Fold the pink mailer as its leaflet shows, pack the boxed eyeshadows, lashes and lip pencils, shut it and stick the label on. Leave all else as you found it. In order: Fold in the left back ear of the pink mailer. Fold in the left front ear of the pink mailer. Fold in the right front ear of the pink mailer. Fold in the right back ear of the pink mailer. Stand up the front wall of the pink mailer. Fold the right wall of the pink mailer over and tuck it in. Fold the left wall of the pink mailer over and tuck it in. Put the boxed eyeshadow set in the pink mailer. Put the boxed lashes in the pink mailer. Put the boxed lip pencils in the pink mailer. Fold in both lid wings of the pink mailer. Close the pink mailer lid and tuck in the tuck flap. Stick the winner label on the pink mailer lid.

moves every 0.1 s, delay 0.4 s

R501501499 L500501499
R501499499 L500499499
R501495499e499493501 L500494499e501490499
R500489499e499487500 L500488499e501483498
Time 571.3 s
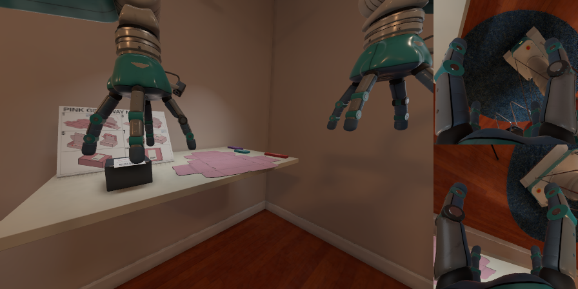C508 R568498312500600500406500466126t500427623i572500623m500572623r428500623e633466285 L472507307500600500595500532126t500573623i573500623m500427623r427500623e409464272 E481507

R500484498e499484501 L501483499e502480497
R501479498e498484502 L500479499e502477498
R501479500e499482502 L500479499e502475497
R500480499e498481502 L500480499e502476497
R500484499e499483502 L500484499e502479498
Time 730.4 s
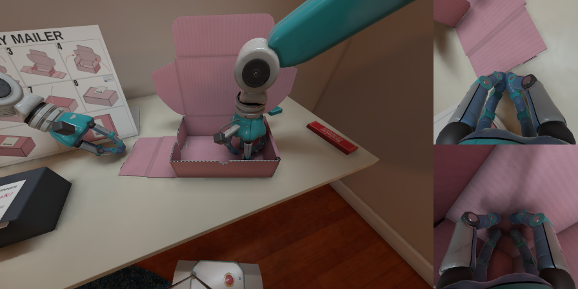C546 R516573317500600500502500600024t500481622i518500622m500518622r481500622e562476295 L431570317561579509515500401002t500508624i508500625m500493625r492500625e363515246 E502546

Rt500488506
Rt500488506i509500504m500509504r490500504
Rt500488506i510500504m500510504r491500504 L499505500m500509495r507500496
R499508498t500488506i510500504m500510504r491500504 L500505500t500495497
R496511498t500487505i510500503m500510503r491500503 L503505500i491500495m500508495
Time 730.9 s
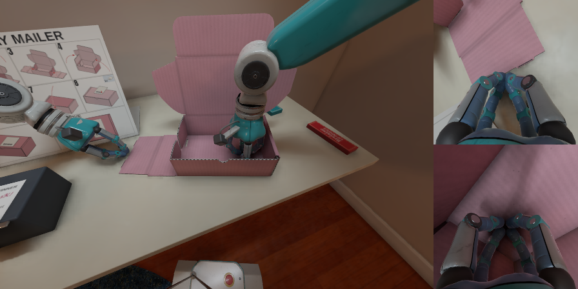C546 R516573316500600500502500600011t500487620i512500620m500512620r489500620e562477295 L432573317561579510516500401000t500507624i507500625m500493625r494500624e365517246 E502546

R493513498t500486505i510500503m500510503r491500503 L506505501r506500496
R493514498m500510503r491500503 L508505501
R494514498t500485504i509500503r491500503 L508505502m500508496
Ri509500503m500509503 Lt500492495i485500491m500514492r513500493
Rt500485504i509500503 L505505501500500499500t500483488i471500478m500528479r526500480
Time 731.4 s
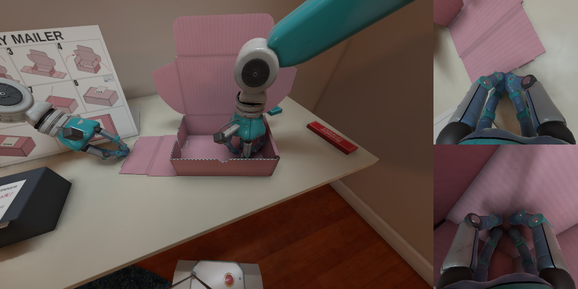C546 R516573317500600501502499600018t500485622i516500622m500516622r484500622e562476295 L433573317561579510516500401000t500507624i507500625m500493624r494500624e365517247 E502546

Rm500508503r494500503 Lt500474478i461500462m500537463r537500464
Lt500475480i463500465m500537467r536500467
Ri510500504m500508504 Lt500479485i468500472m500533474r531500474
L504502500t500483489i472500479m500528481r527500481
L504500500t500487493i477500485m500522487r521500487
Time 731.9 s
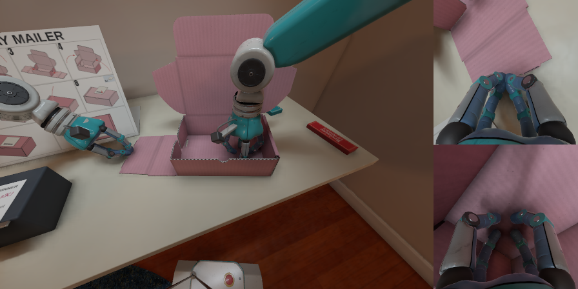C546 R515573317501600501502499600025t500481622i518500622m500519622r479500623e561477295 L436573318560579510516501401000t500506623i506500624m500494623r493500623e366517248 E502546

Rt500488504r495500503 L505497500499501499500t500491496i483500491m500516492r516500492
Rr496500503 L505494500t500494497i488500493m500512494r512500494
Rt500489504m500509504 L506492500i487500493
Rt500490504i510500504 L507491500499501498500
Rt500491504r497500503 L508490500499502498500
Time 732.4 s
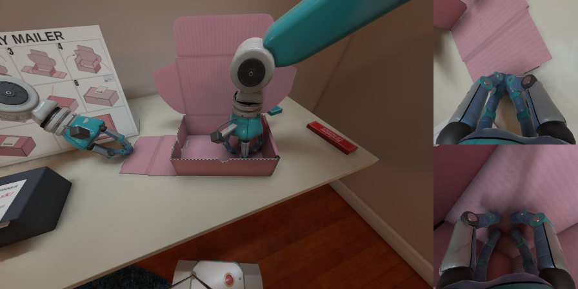C546 R515573317501600501502499600026t500480623i519500623m500519623r479500623e561477295 L436573318560579511516501401000t500505622i506500624m500495624r493500623e366517248 E502546

L509491500t500495498i490500495m500509496r511500495
Rt500492503 L510492500t500496498i491500495m500508496
L512492500500501498500
Rt500493503r497500502 L514493500m500508495e516506519
Rr498500502 L515494500499501498500m500507495
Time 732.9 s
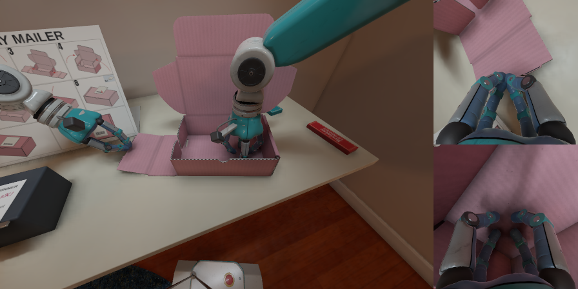C546 R515573317501600501502499600026t500479624i519500623m500519623r479500624e561477295 L437567318560580509515501401000t500506623i507500625m500495625r491500625e364515249 E502546

Rt500494502i509500503m500509502 L512499500499501498500i491500495
Rr498500501
Lr509500496
Rt500495502r499500501 Lt500496497
R497515498 L506506500i492500495m500507496
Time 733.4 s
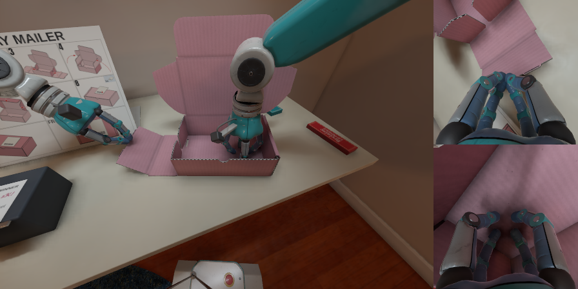C546 R515573318501600501502499600026t500479624i520500624m500519624r479500624e561477295 L440562318560580509514501401000t500506624i507500625m500494625r492500625e364514250 E502546

R496514499t500496502i508500503m500507502 L512502500499502498500r508500496
R495513500m500506502r500500501 L519498500499503498500
R494513500t500496501 L524498500499503499500t500496498r507500497
Rr501500500 L525501500m500507496
Rt500497501i508500502m500505502 L524505500499502499500t500497498
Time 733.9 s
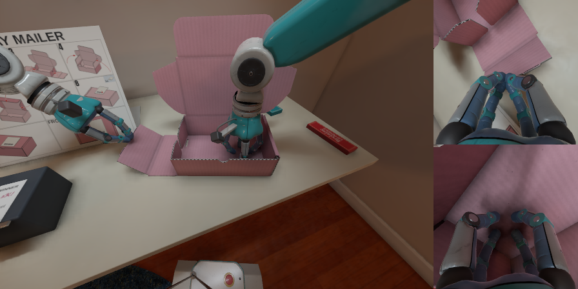C546 R515573318501600501502499600028t500480624i520500624m500521624r479500624e561477295 L441560318560580508513501401000t500507623i507500625m500494624r493500624e364514251 E502546

L522508500499502500500m500506496
Rt500498501m500504502r502500500 L521513500500502500500r506500497
R496512499t500499501 L518513500500502500500i493500496r505500498
Rm500504502r502500500 L501499500499500500500r504500498
L485483501498497500500t500497498m500506497
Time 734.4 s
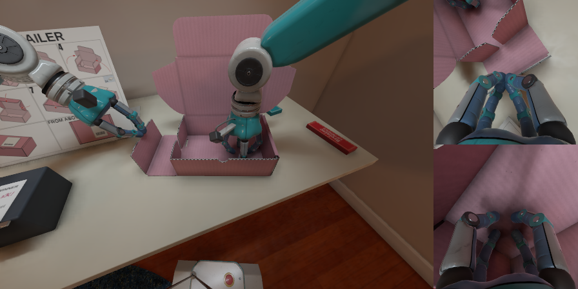C546 R514573318501600500502500600029t500479624i519500623m500521623r479500624e560477295 L451556318561579506509500400000t500507623i507500624m500494624r494500623e368515256 E502546

R498512499t500501500m500503501 L478480501496494498500
R499511499m500503502r503500500 L478489501492492497500
R500511499i506500503 L479498500489491496500
Ri505500502r503500499 L479502500487490495500
Rt500502499m500502501 L479504500487489495500
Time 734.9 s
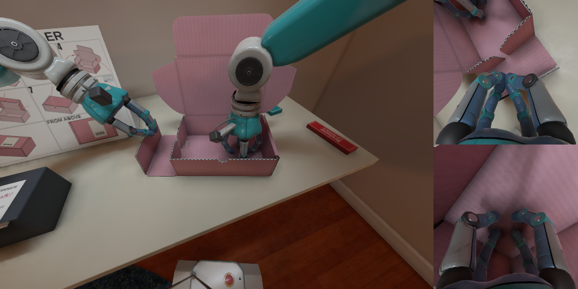C546 R514573318501600500502500600029t500478624i521500623m500521623r479500624e560477295 L459555317561579504507500400001t500507623i507500624m500493624r493500623e370514258 E502546

Rr503500499 L479505500487489495500
Rt500503499i504500502r501500500 L480507500487489494500
Rr499500500 L482509500487490494500
Rm500501501 L484511500487490494500r505500497
Ri503500502 L486513500488489494500
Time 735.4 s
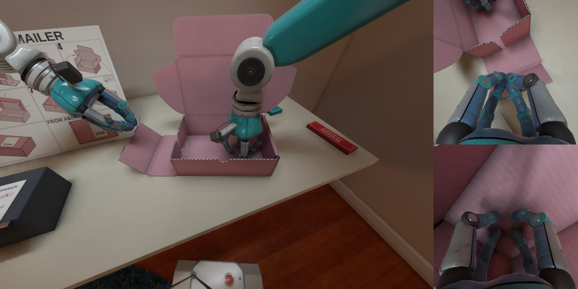C546 R514573318500600501502499600028t500479624i521500624m500521624r481500623e561477295 L447550317566575501524480405001t500507623i507500624m500493624r493500623e365512254 E502546

L487514500488489494500
Rt500499501 L488513500489490494500t500498498
Rm500500502r499500501 L492510501493494496500
Ri502500503 L496506501
Rt500499500i502500502
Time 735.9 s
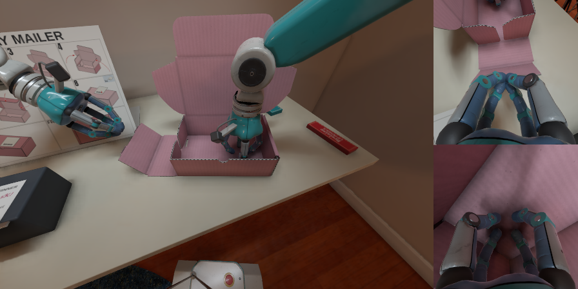C546 R514573318499600501502499600026t500481623i521500623m500521623r482500623e562477295 L439553317574567499539456419001t500507623i507500624m500493624r493500623e364514249 E502546

Ri502500502r499500500
Rm500500501 Lt500501500i499500499m500500499r501500500
Ri501500502r498500500
Rr499500500 L498503502r501500500
hold
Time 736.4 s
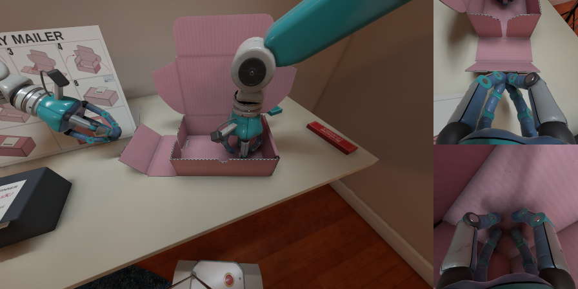C546 R514573318499600501502499600025t500481623i520500624m500520624r482500623e562477295 L436556317578563499543445428002t500508622i507500624m500493624r493500623e364516248 E502546

R500511498
Ri501500501r501500500 Lt500505501i499500500m500500499r500500499
Lt500495495i486500490m500512491r513500490
Lt500484487i473500477m500525478r526500477
R499512498 L499512502499500498500t500476480i467500465m500532467r533500466
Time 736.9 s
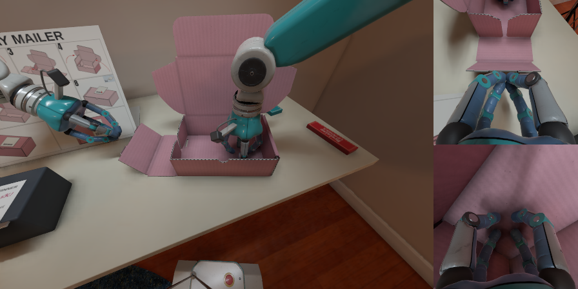C546 R514573318499600501502499600025t500481623i520500624m500519623r480500623e562477295 L436556317578563499543446428005t500509622i508500624m500491624r492500624e364516248 E502546

R499513499 L499528504499500495500t500483489i475500477m500525478r525500478
R498513500 L501536504499500494500t500491495i483500487m500516488r517500488
L506535502500500495500t500498499i492500494m500507495r508500495
Rm500501501 L512529501500500497500t500504502i501500500m500498501r499500501
Rm500502501 L516524501t500503501r499500500
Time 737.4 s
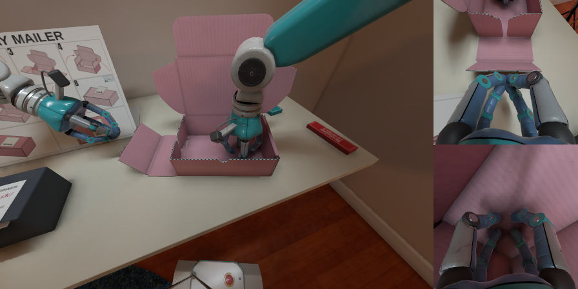C546 R514573318499600501502499600025t500481623i520500623m500519623r481500623e561477295 L436557317578562499543445428000t500507619i504500621m500493620r496500620e365516248 E502546

Rt500501500 L517516501
Rr500500501 L517508501
L518506499t500490495i485500490m500513491r514500490
Rt500501501m500503502 L519505499t500480487i473500477m500525478r526500477
R496513498 L515504500t500477483i469500469m500529471r530500470e516506512
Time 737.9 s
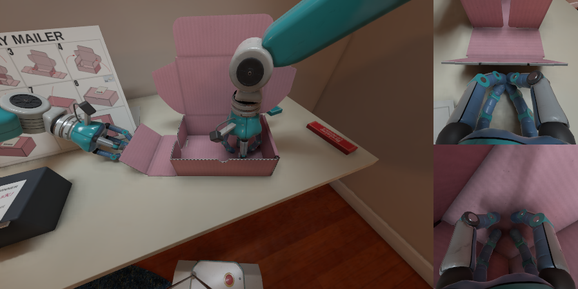C546 R514573318500600501502499600024t500480623i519500623m500518623r481500623e561477295 L441572318583556499539441429007t500510621i507500621m500490621r494500621e374525250 E502546

R492513498 L508502500t500484489i476500479m500522481r523500480
R490513498i503500502 L505498500m500523482r524500481
Rt500501500m500504501 L505492500499501500500t500481486i470500472m500529474r530500473
Ri505500502 L507488500499501502500m500530474
Rt500499500i506500502m500505501 L509486500500500504500t500480486i469500472m500531474r531500473
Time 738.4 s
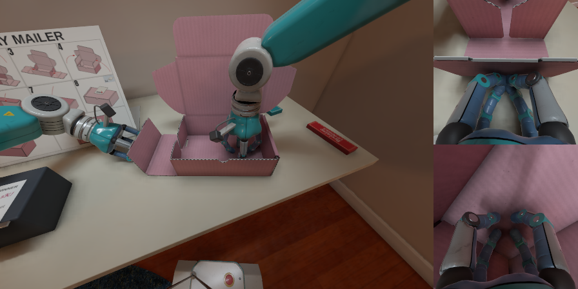C546 R514573318500600501502499600024t500480623i519500623m500518623r481500623e561477295 L450573318583556500539442428000t500506619i504500620m500494619r496500619e378527251 E502546

Rt500499501m500505502r505500501 L510486501500500504500r531500472
Rt500498501i508500503r505500500 L511486501500500505500t500480485m500532473
Rm500505502r506500500 L513487501499500506500i468500471m500532472r532500471
Ri508500503r507500500 L514489500499500505500t500479484
Rt500497501i509500503 L512493500500500503500
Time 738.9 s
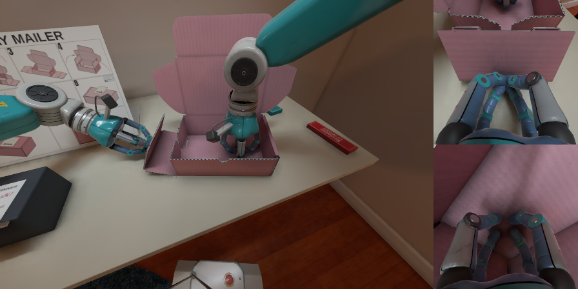C546 R513573318502600501502499600022t500482623i516500623m500518623r477500623e559478295 L453568318581559499540443429000t500506619i504500620m500493619r496500619e376525251 E502546

Rm500505502r508500500 L507499500m500533471
R496513498i510500503
R501513498t500497501m500505502r509500499 Lr533500470
R503513498t500497501i510500503r509500499
Rr509500499 L501506501499500500500i467500470
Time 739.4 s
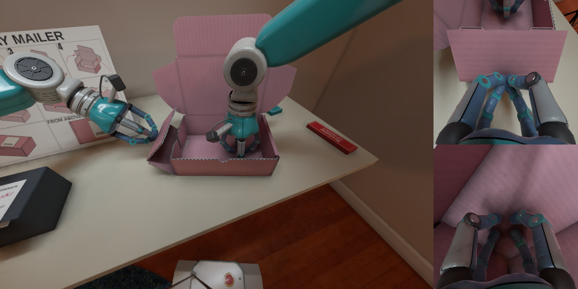C546 R513573318502600501502499600023t500482623i517500623m500519623r477500624e559478295 L459559318574567499546448428000t500506620i504500620m500494620r496500620e374521256 E502546

hold
Rr503500499
Rt500497501r500500499
Rr497500500
Rr494500501 Lt500483489i473500478m500528479r527500478
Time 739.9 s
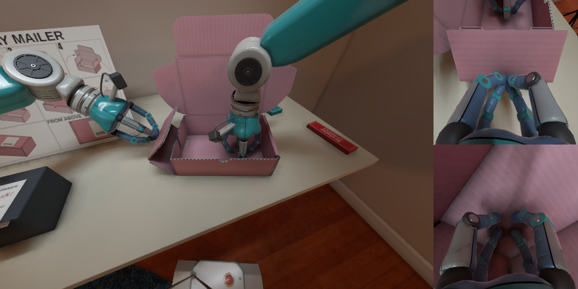C546 R514573318500600501502499600025t500481623i520500623m500520623r483500623e561477295 L460559318574567500546448428000t500506620i504500621m500494621r496500621e374521256 E502546

Lt500489493i481500486m500520486r520500486
Lt500496498i490500494m500511494r511500494
Rt500497502r496500501 Lt500495497
L503505500t500495497m500511494r510500494
Rr496500501 L507503500t500505500i503500499m500498499r497500499
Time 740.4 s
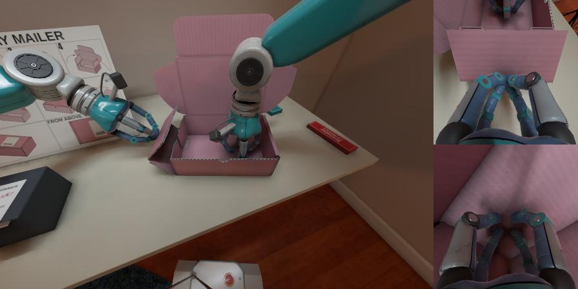C546 R514573318499600501502499600025t500481623i520500623m500520623r485500622e561477295 L460559318574567499546448428000t500507620i504500621m500494621r496500621e374520256 E502546

Rm500503503 L510501501t500518502i520500502m500482502r480500502
Rr496500501 L511501501t500520502i527500502m500476502r473500502
L510500501t500522502i526500502m500474503
Ri507500503 L510500501t500516501i521500501m500479502r478500503
L509498502t500508500i516500501m500492500r491500501
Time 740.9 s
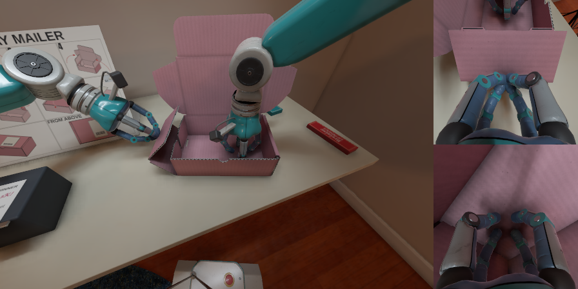C546 R514573318499600501502499600025t500481623i520500623m500520623r482500623e561477295 L460558318574567500546448428003t500509621i505500621m500493621r495500621e374520256 E502546

Rr498500501 L508498501t500501500i512500500m500499500r497500500
L507499502t500496500i498500500m500505499r505500499
Ri506500503m500504502 L507501503499500498500t500493499i487500498m500510498r511500498
L507503504500500497500
Rr499500501 L507503504500500497500r509500498
